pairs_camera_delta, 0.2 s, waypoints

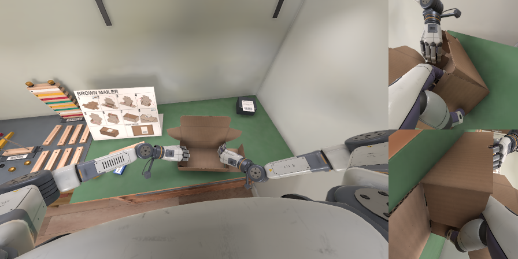R 168 116 726, 2 -40 91, -100 -3 1, 0, tips 15 39 124, 21 50 126, 3 51 125, -12 50 120, -28 49 109. L -67 158 711, 29 29 91, -96 6 29, 33, tips 14 -24 123, 21 -73 125, 4 -71 126, -12 -68 122, -27 -69 109. Base. Head -9 54. Camera 704, 0 -58 -81

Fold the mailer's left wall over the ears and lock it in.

R: position x=+1 y=+5 z=+5 rotation rx=-0.6 ry=+0.1 rz=-0.3 thumb thumb_x=+7 thumb_y=+40 thumb_z=-24 index index_x=-4 index_y=-33 index_z=-20 middle middle_x=+1 middle_y=-4 middle_z=-3 ring ring_x=+1 ring_y=-6 ring_z=-3 little little_x=+0 little_y=+0 little_z=+0 | L: position x=-5 y=+2 z=+5 rotation rx=-0.1 ry=+1.2 rz=-0.4 grip=-19 thumb thumb_x=+2 thumb_y=-9 thumb_z=-1 index index_x=+0 index_y=+8 index_z=-1 middle middle_x=+1 middle_y=+9 middle_z=-2 ring ring_x=+0 ring_y=+2 ring_z=+0 little little_x=+0 little_y=+1 little_z=+0 | base forward=+0 left=+0 turn_left=+0.0 | head pan=+0.1 tilt=-0.1
